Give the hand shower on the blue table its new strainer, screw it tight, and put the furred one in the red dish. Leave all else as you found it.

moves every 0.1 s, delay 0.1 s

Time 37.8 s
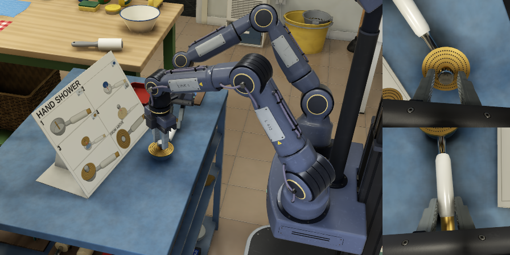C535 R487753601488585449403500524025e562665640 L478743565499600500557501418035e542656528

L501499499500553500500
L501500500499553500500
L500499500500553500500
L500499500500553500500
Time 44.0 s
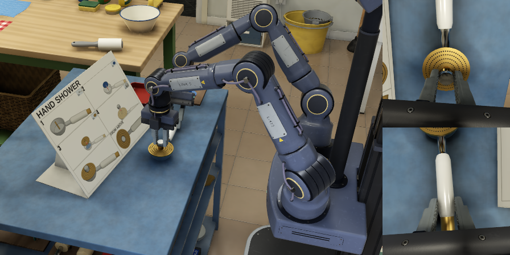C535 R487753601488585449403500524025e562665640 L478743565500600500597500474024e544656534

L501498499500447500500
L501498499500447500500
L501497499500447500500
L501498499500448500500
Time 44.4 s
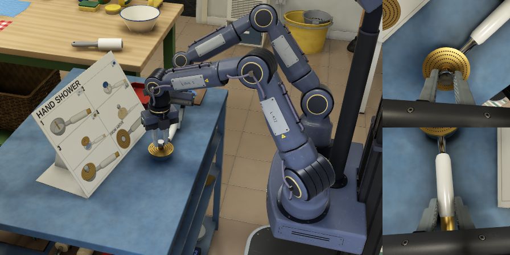C535 R487753601488585448403500524025e562665640 L478743565500600501585500552024e547657540

L501498499499457500500e507508521
L501499500499478500500
L500499500500494500500
hold
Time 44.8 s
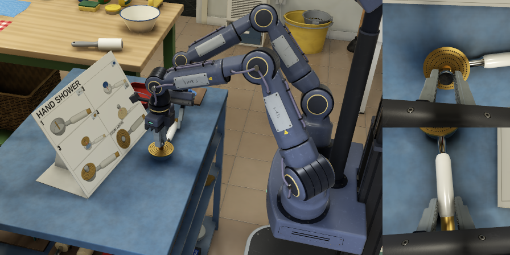C535 R487753601488585449403500524025e562665640 L478742565500600500543500590024e550659547

hold
L502490499e504500504
L503481495500502500500e508498504
L508484482500507500500e510491494
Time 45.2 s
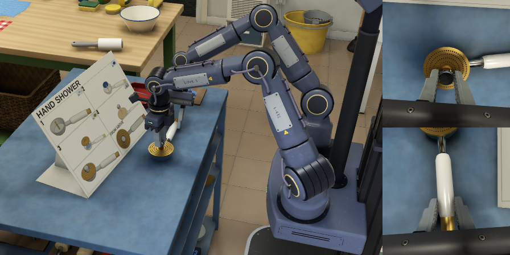C535 R487753601488585449403500524025e562665640 L478741565500600500542500591024e551659547

L514491467500511500500e512483481
L518498459500513500500e513481473
L518503459500513500500
L514515470499510500500
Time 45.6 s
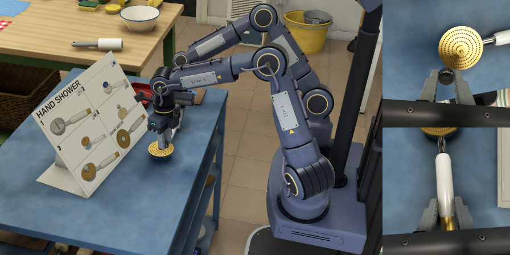C535 R487753601488585449403500524025e562665640 L483737553500600501555500584024e556653541

L509527481499506500500
L504533492500503500500
L501531498
L501524500
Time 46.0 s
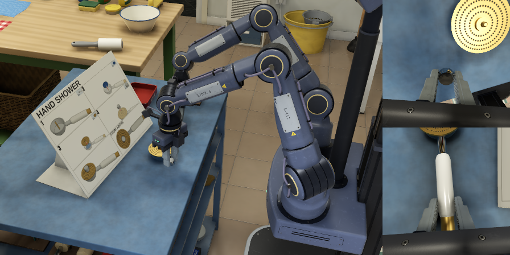C535 R487753601488585449403500524025e562665640 L487747544500600500563500577024e556651537

L501515500
L501507500
hold
hold
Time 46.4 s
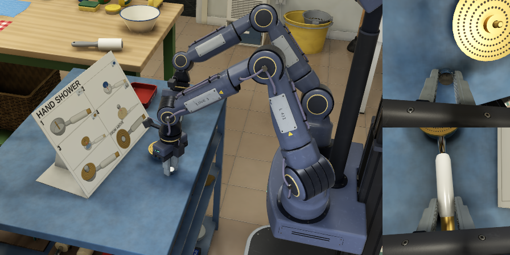C535 R487753601488585449403500524025e562665640 L487754544500600500563500577024e553653538

L501500499500500500511
hold
hold
hold
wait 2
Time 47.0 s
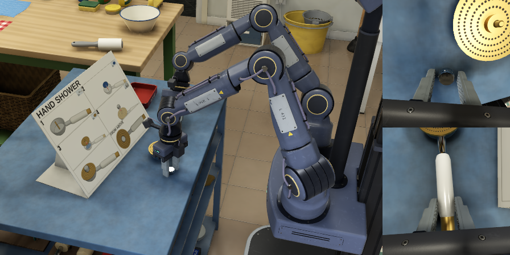C535 R487753601488585449403500524025e562665640 L487755544500600500563500577035e553654538

L500492500
L500480500
L500469503501501501500
L498464507503502503500
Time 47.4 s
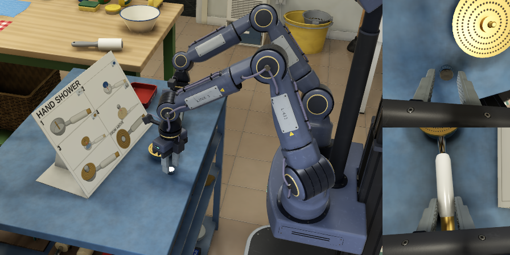C535 R487753601488585449403500524025e562665640 L487749544500600500564500577035e554652537

L495469513506503505500
L492484520510505508500
L490497524512507510500
L489501524512507511500
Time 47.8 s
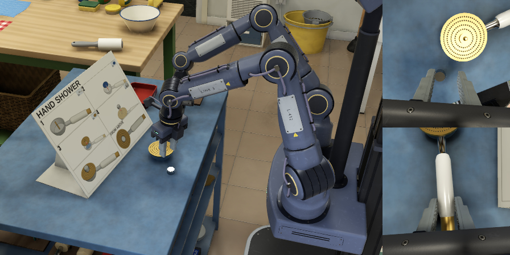C535 R487753601488585449403500523025e562665640 L484739551490599512568498573035e559649532

L489500525512507512500
L490500525512507512500
L492502522510506511500
L494507517507504509500
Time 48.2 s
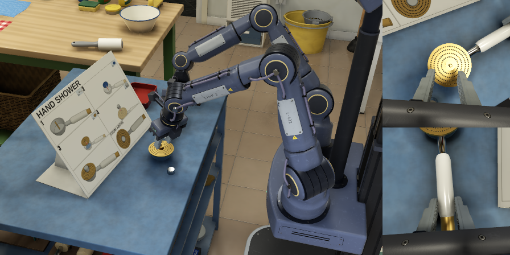C535 R487753601488585449403500523025e562665640 L479740562476592530576499565035e559647527

L496511510505502505500
L499513504
L500511500
hold
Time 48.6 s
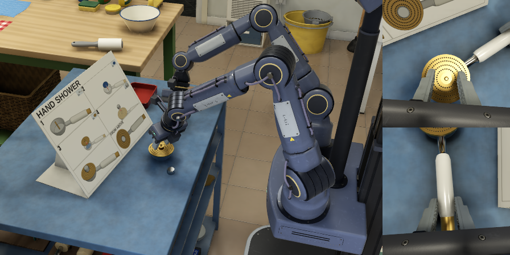C535 R487753601488585448403500523025e562665640 L477745566471589536578500563035e556648525

L501501499
hold
L501499500
R500500500500500500514 L501499500500500500465
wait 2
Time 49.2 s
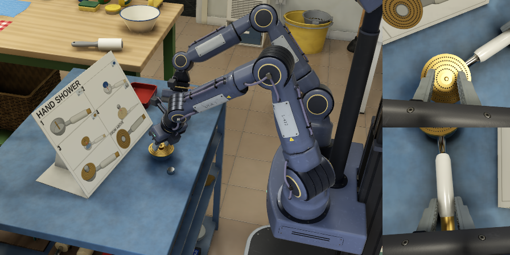C535 R487753601488585448403500523025e562665640 L477746566471589536578500563035e555648525

hold
R501499499
hold
hold
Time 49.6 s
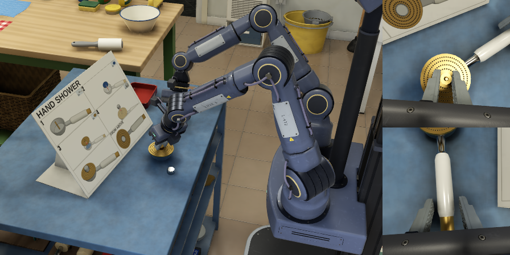C535 R486753601488585448403500523039e562665640 L477746566471589536578500563017e555648525

hold
L501496500
L501489500
L501481498
L501474495
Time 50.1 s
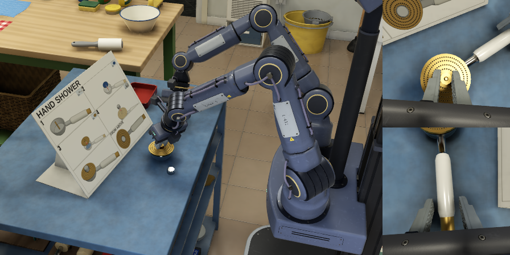C535 R486753601488585448403500523039e562665640 L477744566471589536578500563017e556648525

R501492499 L503476482500498501500
R501480499 L507487464500496500500
R500468497 L509496451500495500500
R499462494501502500500 L509500447500494500500
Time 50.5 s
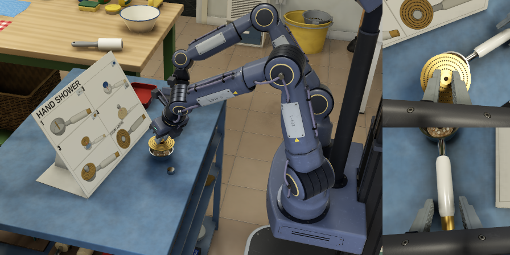C535 R487749601488585448403500524039e563663640 L478735558470589535576500565017e562645518

R497467486501507500500 L510501448500494500500
R495480474502512499500 L510501448500494500500
R493492466502516498500 L508500454499495500500
R492499464502517499500 L506500464499496500500
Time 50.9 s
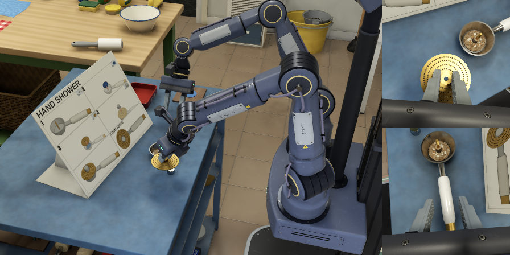C535 R485736595483586451406500533039e567658634 L482736535467588533570500572017e568643504

R491501464502517500500 L505500477
R492502464502517500500 L503500490500499500500
R492501465501517500500
R492501465500518501500
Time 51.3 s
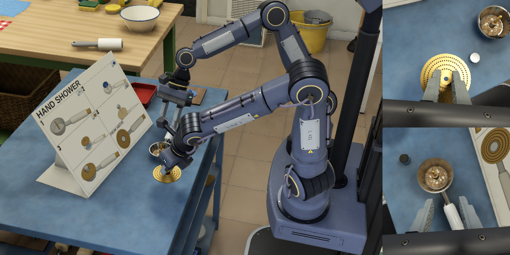C535 R481737579473587460417500556039e567655623 L484736524465588531567500574017e571643497

R493501469500516501500e497498473
R495500475500512501500
R497500485500508501500
R499500493
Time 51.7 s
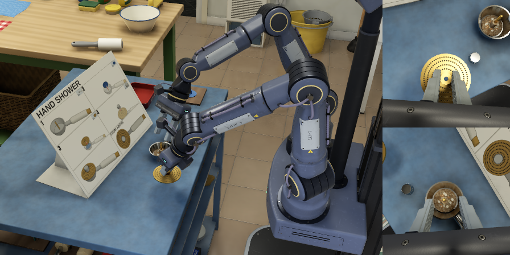C535 R478737566464587467432500573039e566654611 L484736524465589531567500574017e571643498

hold
R501499501
hold
hold
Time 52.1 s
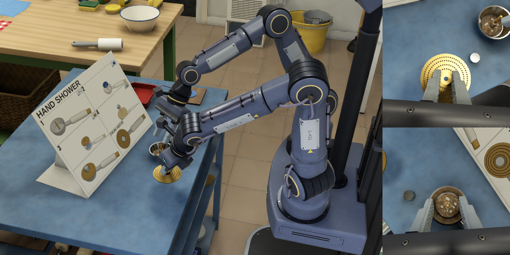C535 R477737564463587468434499575039e566654609 L484736524465589531567500574017e571643498

hold
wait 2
R501510501500500500486
R500521501
R500523500
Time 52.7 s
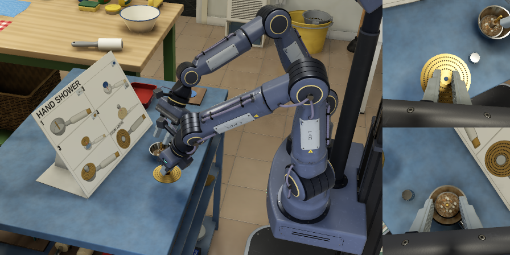C535 R477740564463587468434499575039e565654609 L484736524465588531567500574017e571643498

R500518500
R501516500
R501513501
R501507501
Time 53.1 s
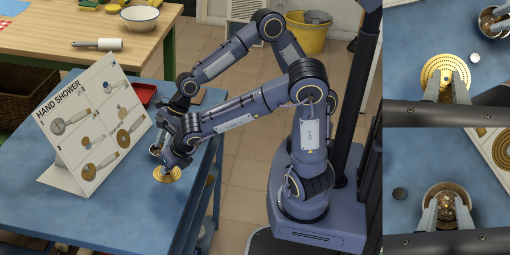C535 R477749564463587468434499575025e561656608 L484736524465589531567500574017e571643498

R501502500
hold
hold
R501499501500500500474
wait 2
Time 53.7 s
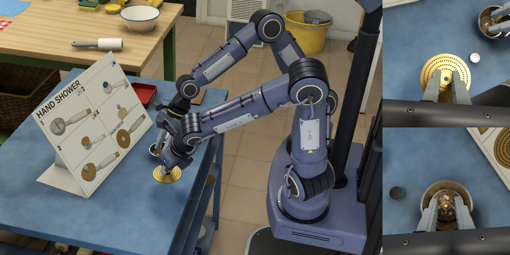C535 R477750564463587468434499575025e560657608 L484736524465588531567500574017e571643498

hold
hold
hold
R501498500
R501491500
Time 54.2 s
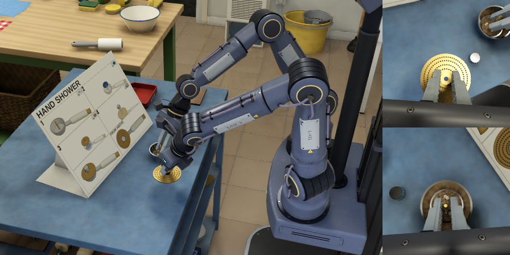C535 R477750564463587468434499575012e560657608 L484736524465588531567500574017e571643498

R501483500
R501474500
R502469502
R511474509500501500500
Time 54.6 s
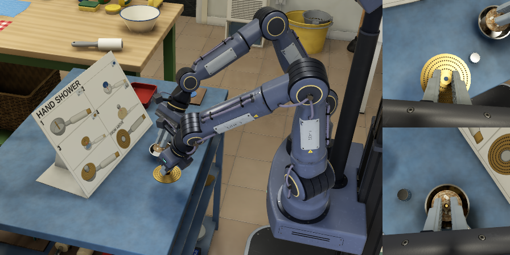C535 R477742564463587468434499575012e563655608 L484736524465589531567500574017e571643498

R522482516500502500500
R533493524500504500500
R540504530500504500500
R540512530500504500500
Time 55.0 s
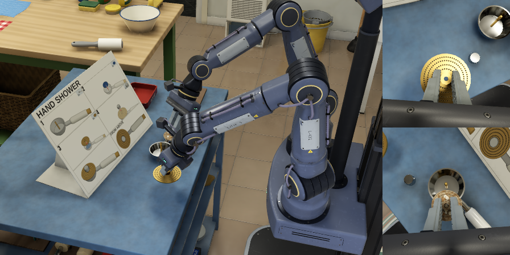C535 R488736572461587470437499578012e574649613 L484736524466588531567500574017e571643498

R535517527500504499500
R523525517500503499500
R510530507
R503527501
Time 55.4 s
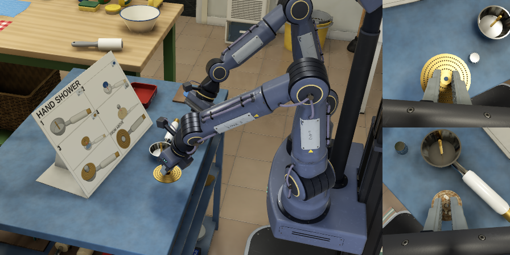C535 R500745581460587471441500581012e583646619 L484736525465588531567500574017e571643498

R501517500
R501508500
hold
hold
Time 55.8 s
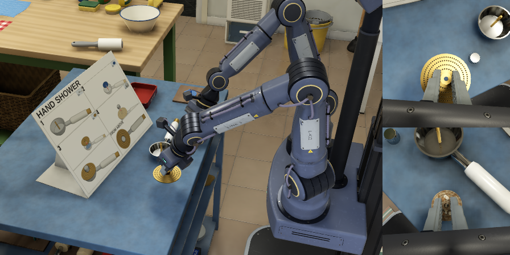C535 R500752582460587471441500581012e578648619 L484736524465589531567500574017e571643498

hold
R501499500500500500519
hold
hold
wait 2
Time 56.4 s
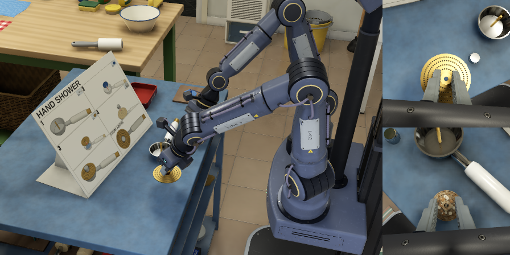C535 R500752582461587471441500581031e578648619 L484736525465589531567500574017e571643498

hold
R501493500
R501481500e510496505
R501471505500501500500e518494507
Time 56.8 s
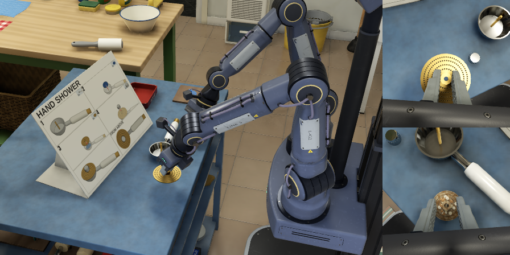C535 R500750582461587471441500581031e578648619 L484736524465589531567500574017e571643498

R500468515500504500500
R500473527500507500500
R501486540500510499500
R501497548501511498500
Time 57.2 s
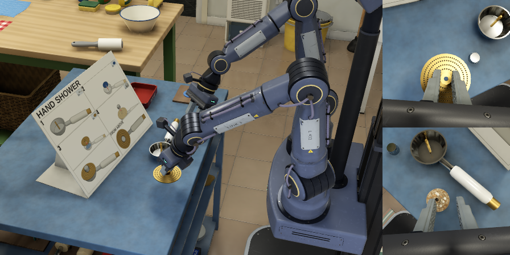C535 R500738590459587474447500585031e587645622 L484736524465588531567500574017e570643498

R501500550501512499500
R501500550501512500500
R501500550500512500500
R501500550500512500500
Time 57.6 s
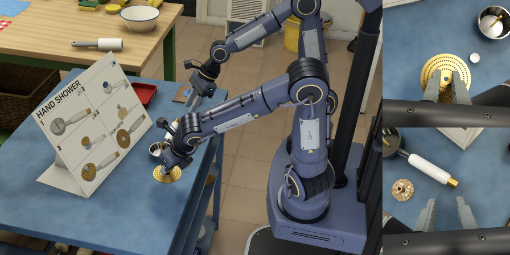C535 R499738612456588483463500593031e591645626 L484736525465588531567500574017e570643498

R501499549501512500500
R501499550501513500500
R501499550500513501500
R501500551500513501500
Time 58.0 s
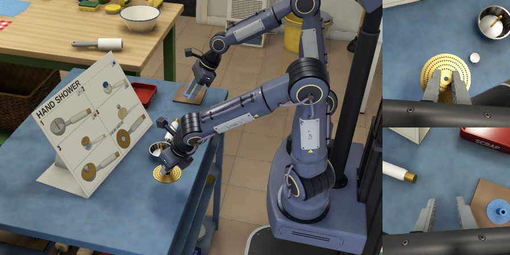C535 R499738634454588491481500598031e593646630 L484736525465588531567500574017e571643498

R501500550500512501500
R501500543500511501500
R501499533500508501500
R501499522501505501500
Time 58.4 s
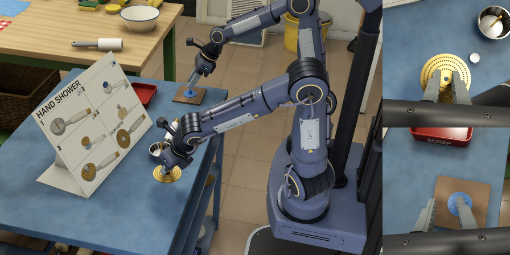C535 R499739653452588499498500600031e592647632 L484736525465589531567500574017e571643498

hold
R500499501500501501500
hold
hold
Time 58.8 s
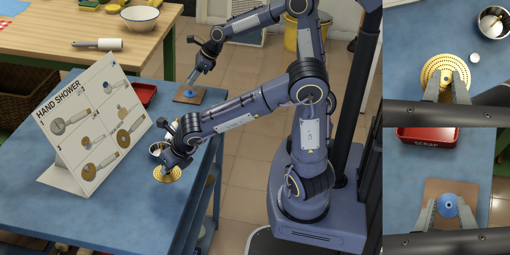C535 R499738657451587501501500600031e591647633 L484736525465589531567500574017e571643498

R500508501500500500496
R500517502
R500521502
R500519501
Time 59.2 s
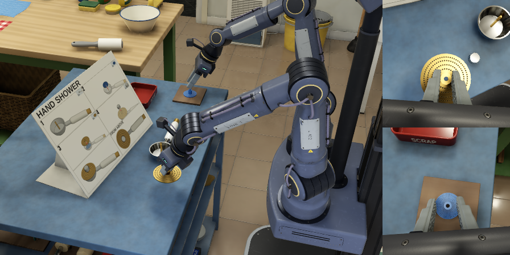C535 R499743658451587500501500600028e589648634 L484736525465589531567500574017e571643498

R501516500
R501512499
R501506500
hold
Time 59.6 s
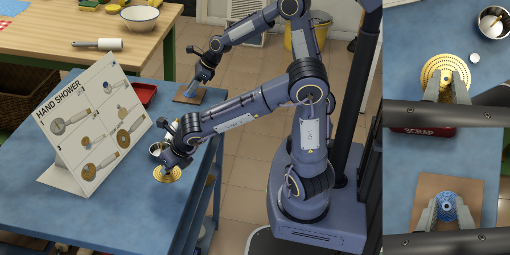C535 R499750658451587500501500600027e585650636 L484736525465589531567500574017e571643498

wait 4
R500499499
hold
R501499499
hold
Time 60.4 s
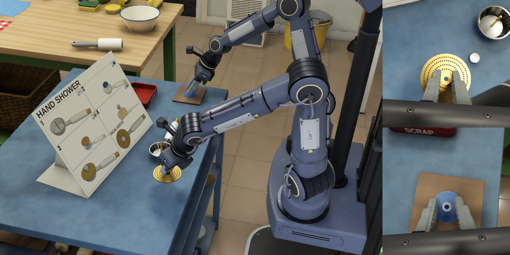C535 R499750658451587501501500600027e585650636 L484736525465589531567500574017e571643498

hold
R501499500500500500472
hold
hold
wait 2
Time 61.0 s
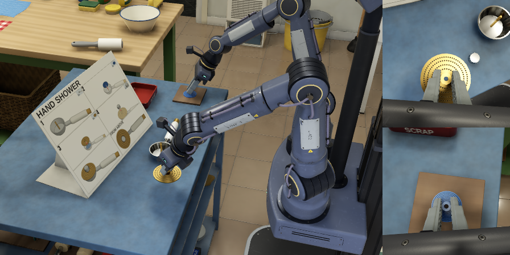C535 R499750658451587500501500600013e585650636 L484736525465589531567500574017e571643498

hold
R500497499
R500487499
R500475498
R500466492500498500500
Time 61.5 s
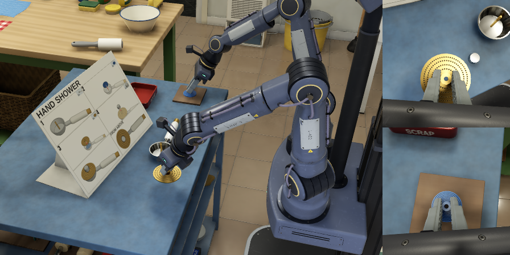C535 R498748658451587500501500600012e586650635 L484736525465589531567500574017e571643498

R497465484500496499500
R493476470501493499500
R490488456501491498500e499498493
R489497450500489498500
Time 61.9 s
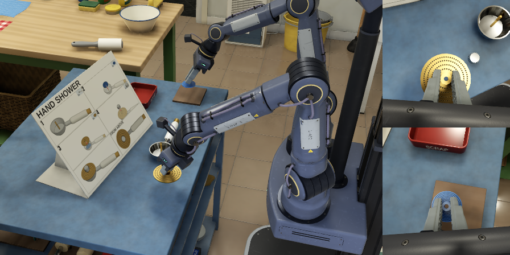C535 R497735651451587498495500600012e591647631 L484736525465589531567500574017e571643498

R488499450500489499500
R488499449500489500500
R488499448499488500500
R488499449499488499500
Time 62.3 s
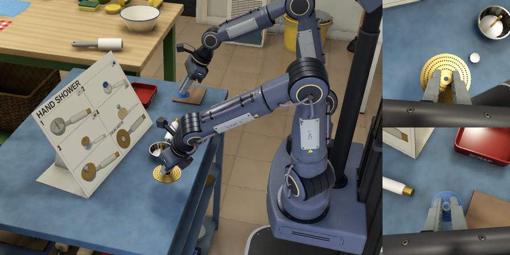C535 R492734629454588491479499598012e588646628 L484736525465589531567500574017e571643498

R489499449500488499500
R489499449500489500500
R489500449499489501500
R488499450499488501500
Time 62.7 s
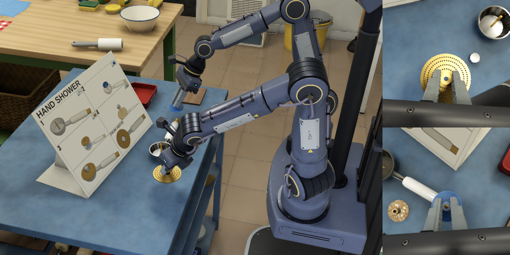C535 R487734607458589483463500593012e582647622 L484736525465589531567500574017e571643498

R488499449499488501500
R488499449499488501500
R489499449499489501500
R489499450499489502500
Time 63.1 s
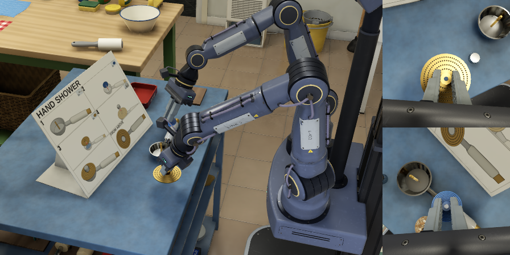C535 R481734585461588475447500585012e574649615 L484736524465589531567500574017e571643498

R489500454499490502500
R493505468499493502500
R497511481499495501500
R499508493
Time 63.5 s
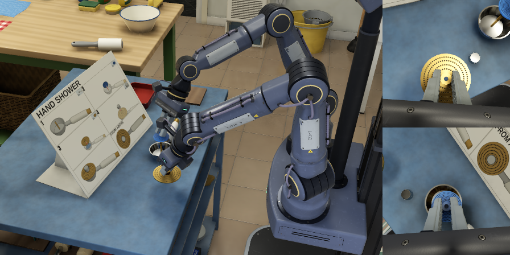C535 R477736566463587469435500576012e567653608 L484736524465588531567500574017e571643498

hold
hold
hold
hold
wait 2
